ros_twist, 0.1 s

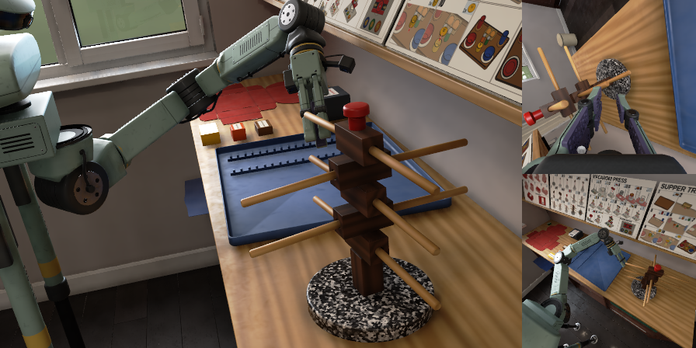R 686 -217 219, -18 -68 -71, 37 63 -69, 24. Base. Camera 384 -1121 564, 19 90 -39, 96 -26 -13

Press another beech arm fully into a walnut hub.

twist: {linear: {x: 0.146, y: -0.219, z: -0.061}, angular: {x: -0.75, y: 0.46, z: 0.92}}
gripper: {position: 0.024}
cmd_vel: {linear: {x: 0.000, y: 0.000}, angular: {z: 0.00}}
